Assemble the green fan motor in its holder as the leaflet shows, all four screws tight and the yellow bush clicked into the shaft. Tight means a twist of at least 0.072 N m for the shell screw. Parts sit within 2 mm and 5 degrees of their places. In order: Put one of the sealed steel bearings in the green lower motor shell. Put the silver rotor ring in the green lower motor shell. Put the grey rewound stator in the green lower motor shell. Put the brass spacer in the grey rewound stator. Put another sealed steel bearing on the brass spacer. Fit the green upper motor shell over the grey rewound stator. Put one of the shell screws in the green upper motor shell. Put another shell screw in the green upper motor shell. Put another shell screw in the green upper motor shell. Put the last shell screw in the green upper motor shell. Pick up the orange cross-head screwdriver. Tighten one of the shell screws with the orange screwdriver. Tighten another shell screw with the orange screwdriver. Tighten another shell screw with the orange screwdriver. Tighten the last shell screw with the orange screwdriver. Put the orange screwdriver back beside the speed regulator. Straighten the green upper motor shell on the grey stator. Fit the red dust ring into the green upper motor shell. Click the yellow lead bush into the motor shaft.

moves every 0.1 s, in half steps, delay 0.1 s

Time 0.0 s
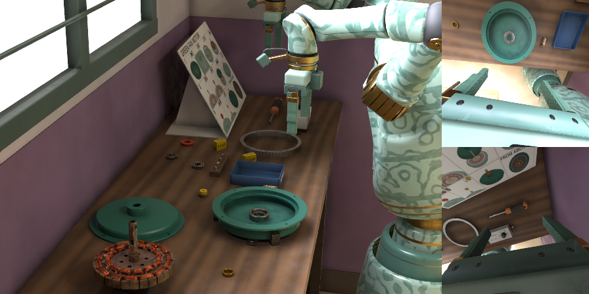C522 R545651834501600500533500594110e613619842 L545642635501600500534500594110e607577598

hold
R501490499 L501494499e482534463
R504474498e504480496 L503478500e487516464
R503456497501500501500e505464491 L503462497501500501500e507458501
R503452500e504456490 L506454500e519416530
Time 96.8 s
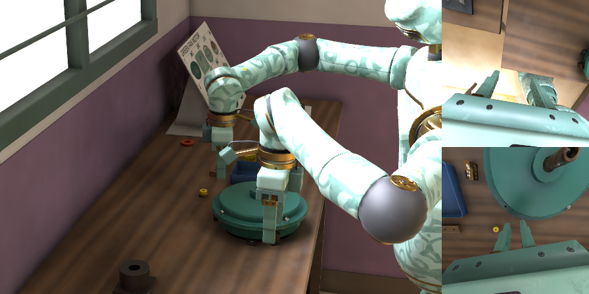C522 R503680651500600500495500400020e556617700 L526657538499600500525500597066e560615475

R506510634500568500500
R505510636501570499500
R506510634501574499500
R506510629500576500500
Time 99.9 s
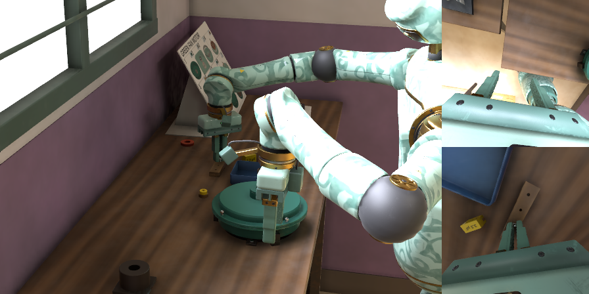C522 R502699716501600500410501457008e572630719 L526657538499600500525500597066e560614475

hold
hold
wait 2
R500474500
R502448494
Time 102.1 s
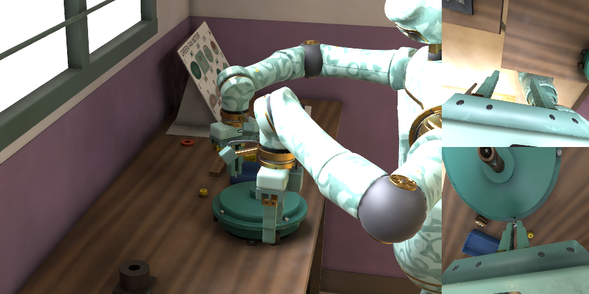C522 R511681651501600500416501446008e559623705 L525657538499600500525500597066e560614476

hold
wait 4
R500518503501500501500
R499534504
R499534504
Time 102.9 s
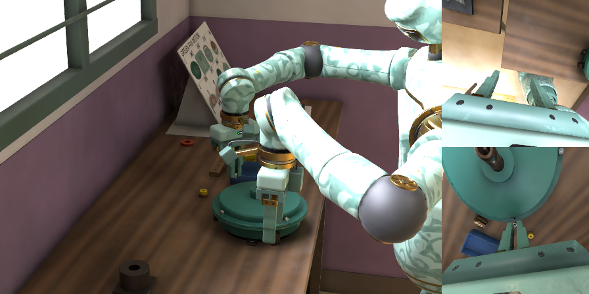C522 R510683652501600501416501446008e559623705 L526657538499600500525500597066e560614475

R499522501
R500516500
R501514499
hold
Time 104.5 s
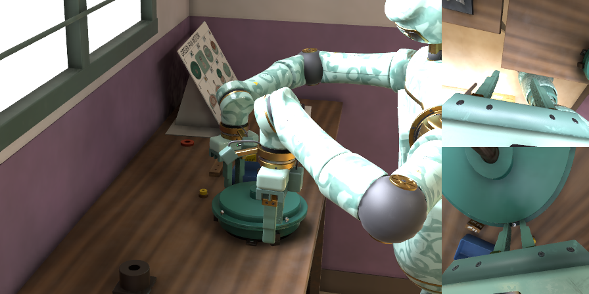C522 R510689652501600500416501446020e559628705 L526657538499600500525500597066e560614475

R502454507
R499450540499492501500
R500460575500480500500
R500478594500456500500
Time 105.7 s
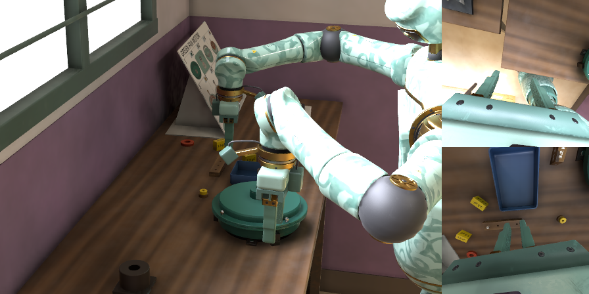C522 R508682702500600499500499400020e576617724 L526657538499600500525500597066e560614475

R499518585501446501500
R499520564501470501500
R500522548
R500514527500498500500
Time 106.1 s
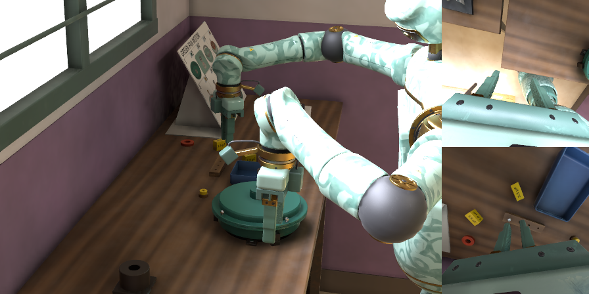C522 R507686720500600499538499407020e578618725 L526657538499600500525500597066e560614475

R499506510
hold
hold
hold
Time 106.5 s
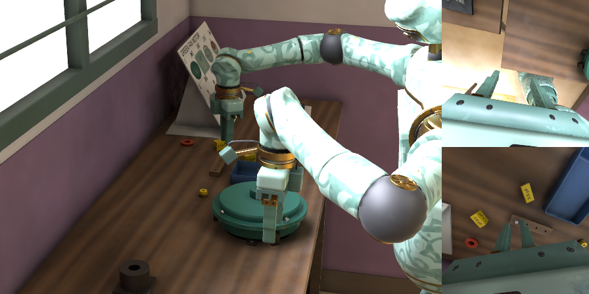C522 R506688723500600499539499408020e578620725 L526657538499600500525500597066e560614475

hold
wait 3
R497516497
R493532493
R493538493
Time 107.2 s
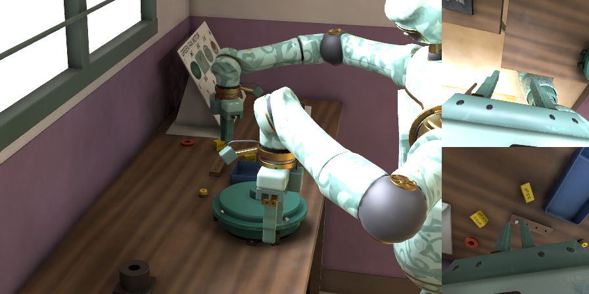C522 R506689723500600499539499408020e577620725 L526657538499600500525500597066e560614475

R497534497
R503528500
R503524500
R500514500
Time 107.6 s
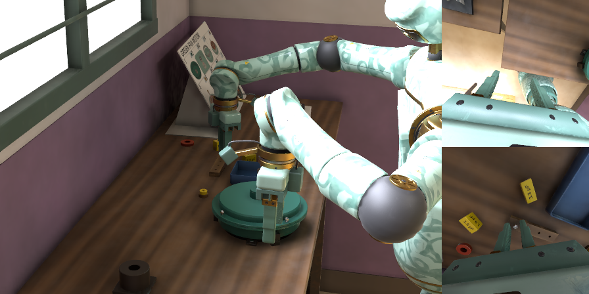C522 R505697722500600499539499408020e576624723 L526657538499600500525500597066e560614475

R500506500
hold
R500498500501500501480
hold
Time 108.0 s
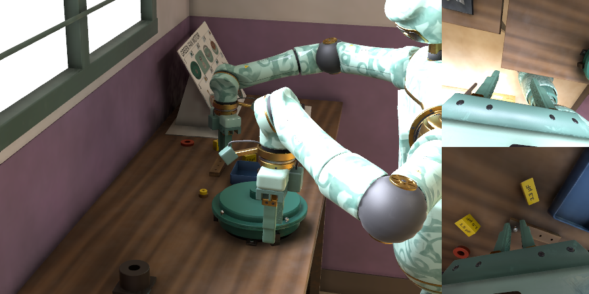C522 R505699722500600499539499408020e575625723 L525657538499600500525500597066e560614475

R501498499500500500500
hold
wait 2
R500468500
R504438493
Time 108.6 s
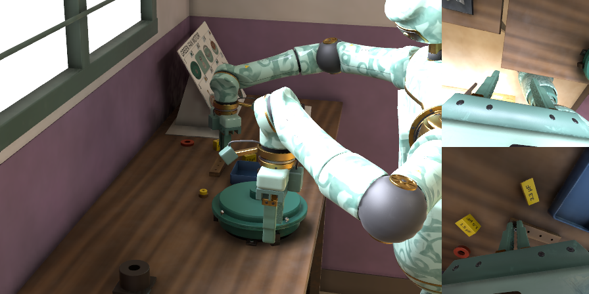C522 R505699722500600500539500408008e576625723 L526657538499600500525500597066e560614475

R522416460
R541418427
R554436401
R560460385
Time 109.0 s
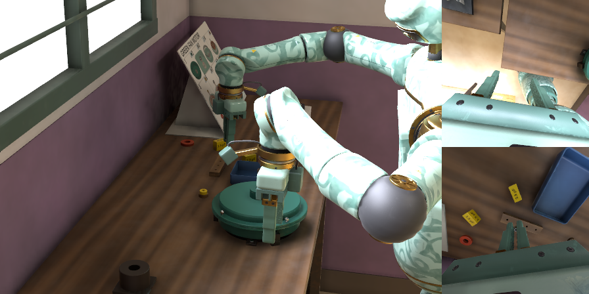C522 R509684715499600500539501408008e581617727 L526657538499600500525500597066e560614475

R564480377
R565490376
R566496374
R566498371
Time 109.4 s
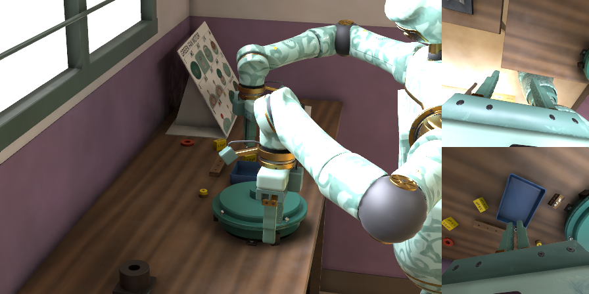C522 R522678690499600500539501408008e584615729 L526657538500600500525500597066e560614475

R563498374
R565500373
R565502376
R561506383
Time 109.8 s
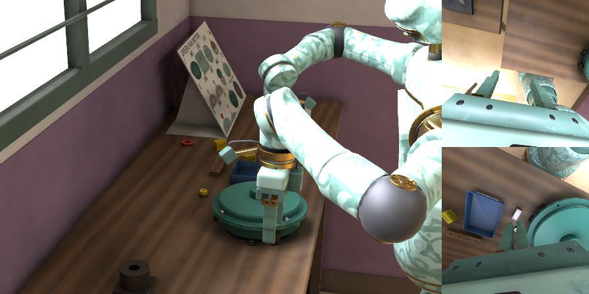C522 R536678665499600500539501408008e577615724 L526657538500600500525500597066e560614475

R547512408
R532516437
R518512468
R508504488
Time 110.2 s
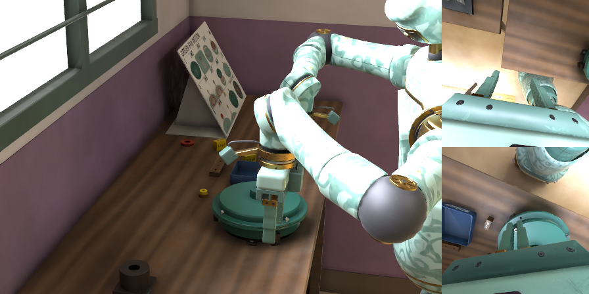C522 R547680646499600500539500408008e567618715 L525657538499600500525500597066e560614476

hold
hold
hold
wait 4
R501518499
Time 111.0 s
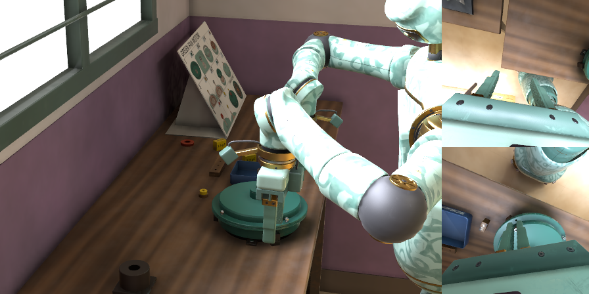C522 R548680644500600499539500408008e566619714 L526657538499600500525500597066e560614475

R501536499
R501534499
R501522499
R501516499
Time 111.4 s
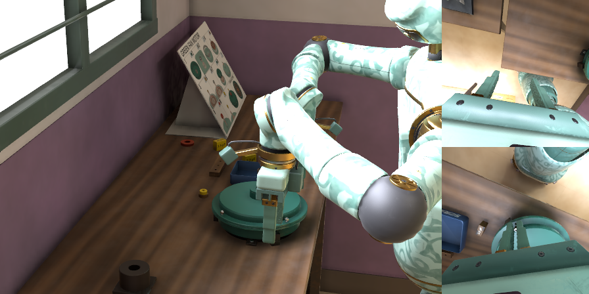C522 R548686644500600499539500408008e566622714 L525657538499600500525500597066e560614475

R500514500
R500508500
hold
hold
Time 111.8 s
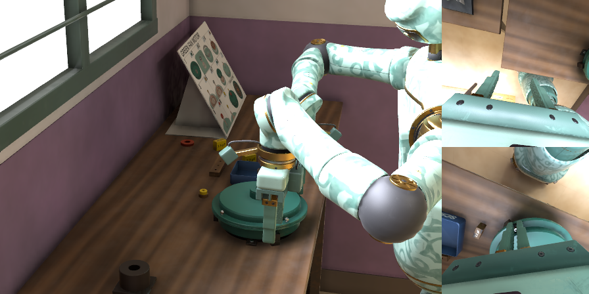C522 R548689644500600499539500408008e566624714 L525657538499600500525500597066e560614475

hold
hold
R501502501
R501502501500500500512
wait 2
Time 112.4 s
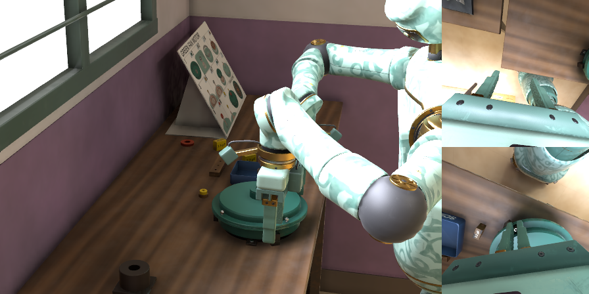C522 R548689644500600499539500408020e566624714 L526657538499600500525500597066e560614475

hold
R500496500
R501476499
R500454506500502500503
R493450544500512500500
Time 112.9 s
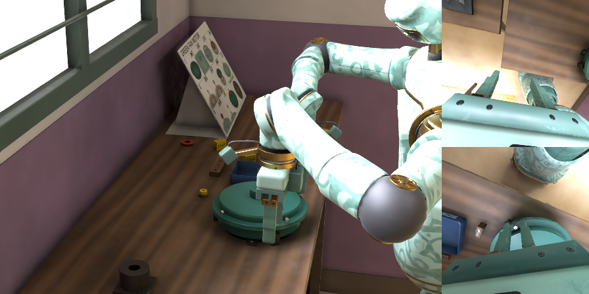C522 R548686644500600499539499408020e566623714 L525657538499600500525500597066e560614475

R485458586500526500505
R481470609500548500500
R479478617500566500504
R477486622500570500500
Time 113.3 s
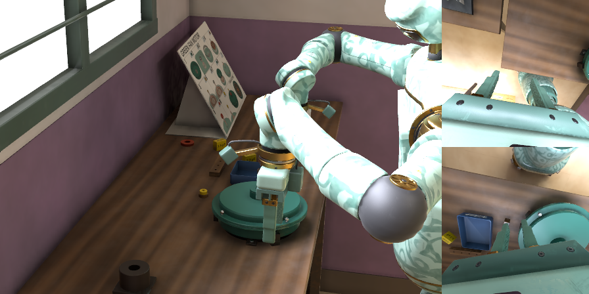C522 R544678662499600499514499401030e577618724 L526657538499600500525500597066e560614475

R476490626500568500503
R475492630501568499500e570492533
R474494632501566499504
R474494632503564500500
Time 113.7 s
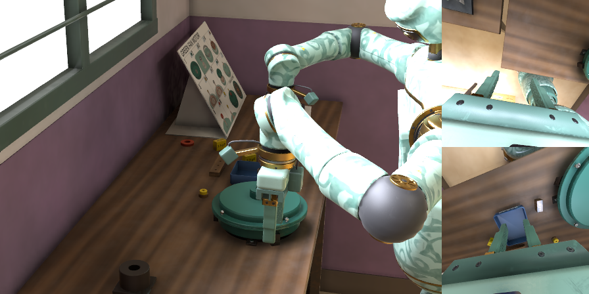C522 R538676688500600499465499406037e593618734 L526657538499600500525500597066e560614475

R475494633501564501503
R477494632501564501500
R475494633501566499504
R474494632501566499500
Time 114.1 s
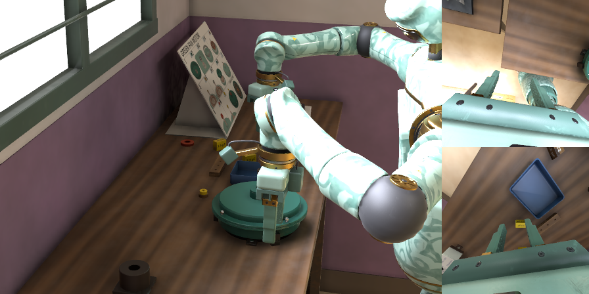C522 R532675716499600499426499432044e602618737 L526657538499600500525500597066e560614475

R474494632503564500503
R474494632503564500500
R475494628503562500503
R478494612501556501500
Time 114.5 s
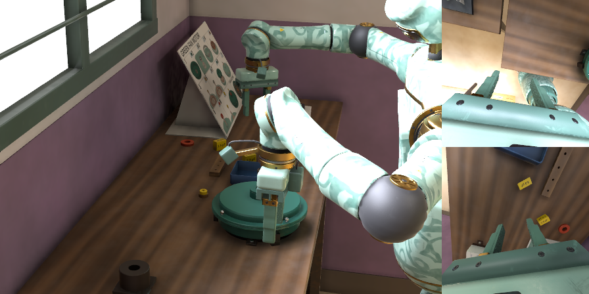C522 R526673743500600499404500473050e599618736 L526657538499600500525500597066e560614475

R483494592501546501500
R489496554503528500500
R496500520
hold
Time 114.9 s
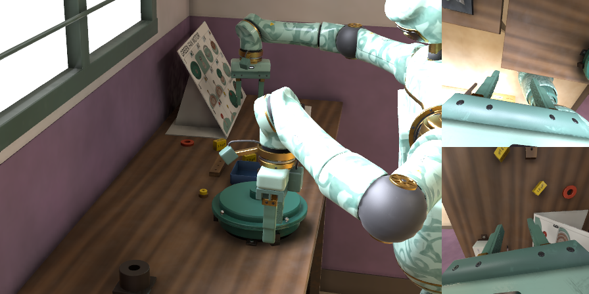C522 R523673759500600499400500500050e590617732 L525657538499600500525500597066e560614475

hold
hold
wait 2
R497500500
hold
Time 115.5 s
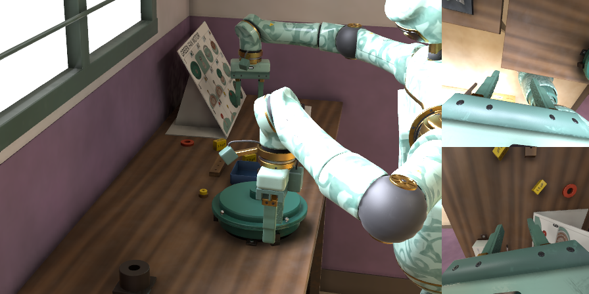C522 R523673759500600500400500500050e590618732 L526657538499600500525500597066e560614475

hold
R503498500
hold
B501499499
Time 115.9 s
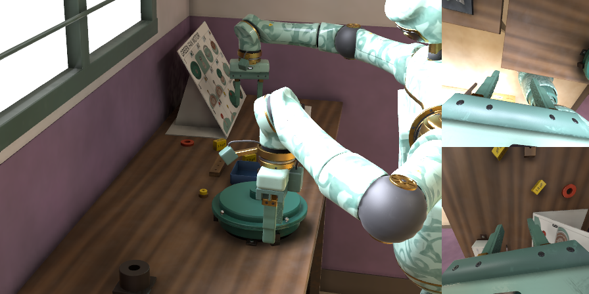C522 R522673759500600500400500500050e589618732 L526657538499600500525500597066e560614475

B504494496
B508488491
B512482486
R500502503 B516476481
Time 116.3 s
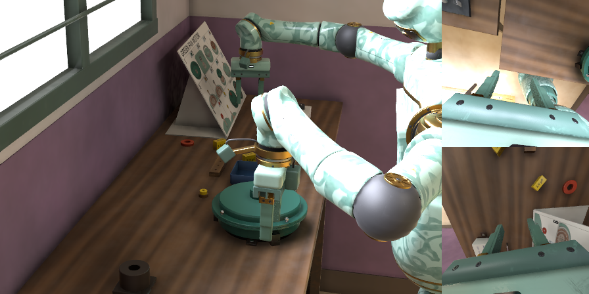C522 R523673763500600501400500501050e590618735 L524657541499600500526500597066e558614479

B519472478
B521469475
B522466473
B522465473
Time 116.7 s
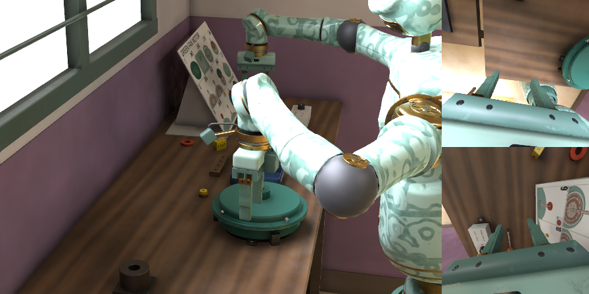C522 R529673782500600500400500508050e594618751 L515657561499600500532500595066e545614497

B523465473
B522467474
B520470477
B518474480
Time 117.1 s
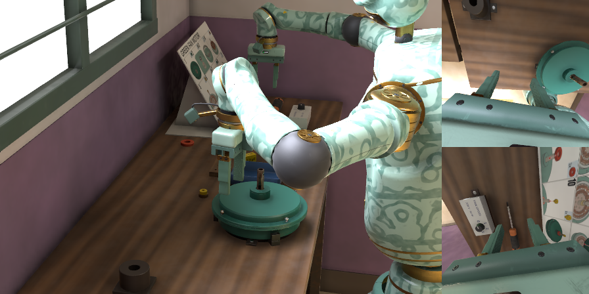C522 R538673807500600500401500515050e600618769 L507657588500600500539500592066e532614521

B514479484
B510485488
B506491493
hold
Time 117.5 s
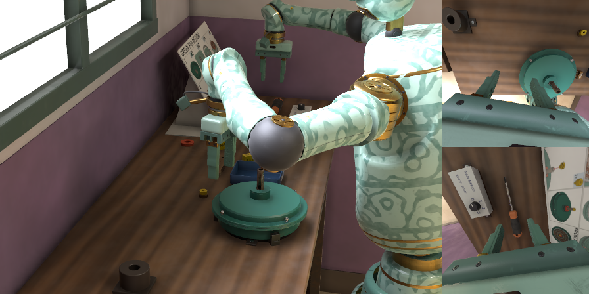C522 R544673822500600500402500520050e605618781 L503657604500600500544500590066e524614536

hold
hold
hold
hold
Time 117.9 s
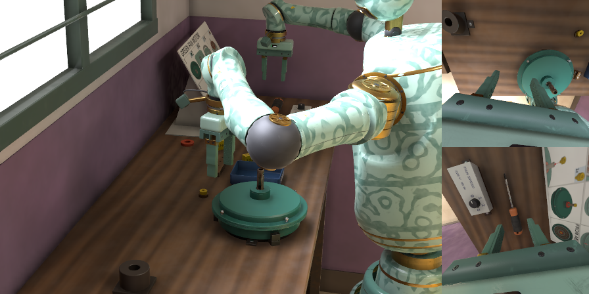C522 R545673823500600500402500521050e605618782 L502657605499600500544500590066e523614538

hold
hold
R504530498
R506562500
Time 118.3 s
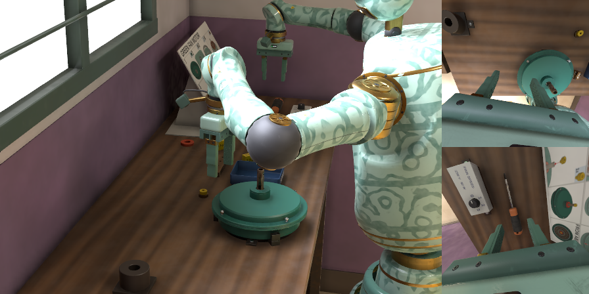C522 R545673823500600500402500521050e605618782 L502657606499600500544500590066e523614538

R507574501
R504564498
R503538500
R501512499
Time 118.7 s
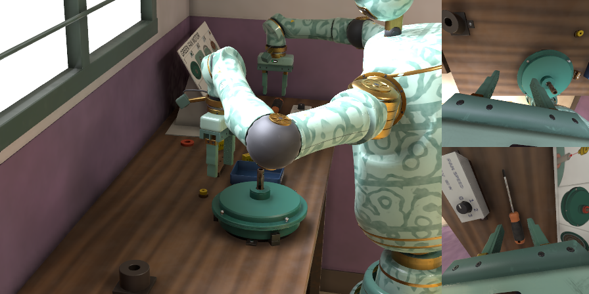C522 R546687823500600500402500521050e606624782 L502657606499600500544500590066e524614538

R500500500
hold
hold
R501500499
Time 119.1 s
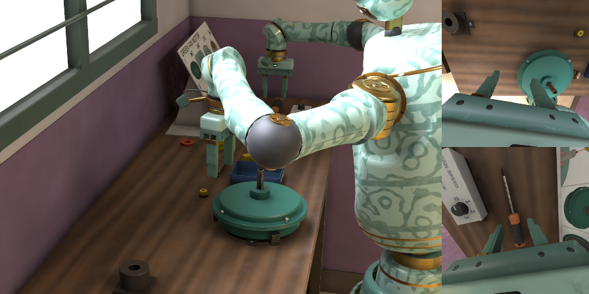C522 R546688823500600500402500521050e606625782 L502657606499600500544500590066e524614538

hold
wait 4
R501498501
hold
hold
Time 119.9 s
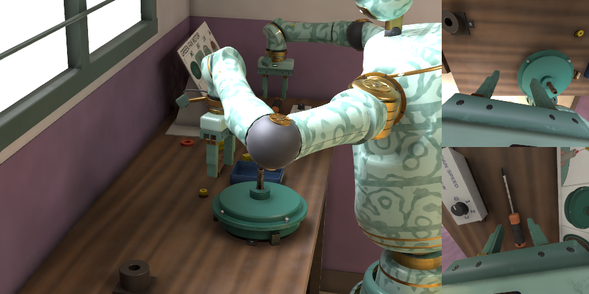C522 R546688823500600500402500521050e606625782 L502657606499600500544500590066e523614538

R501498499
hold
R503502500
R503520500
R503540500500502500500
R503550500
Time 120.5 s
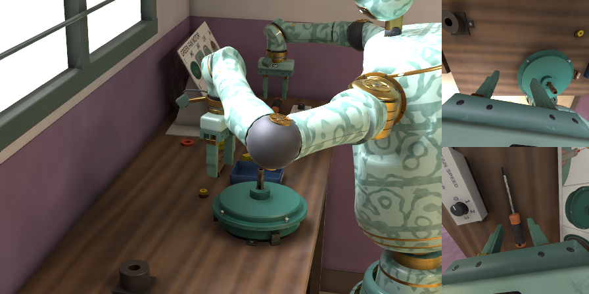C522 R546690823500600500402500521050e606625782 L502657605499600500544500590066e523614538

R503546500
R504536498
R503528500
R501516501
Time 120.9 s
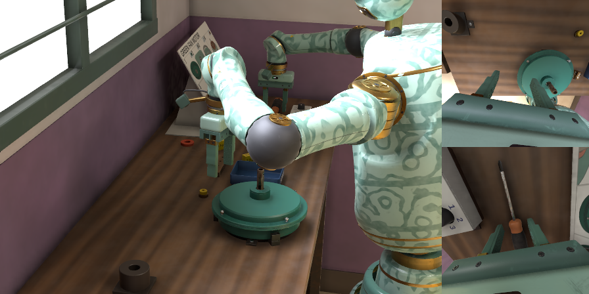C522 R547700823500600500402500521050e605630782 L502657606499600500544500590066e523614538

R500506500
hold
hold
R500498500500500500466
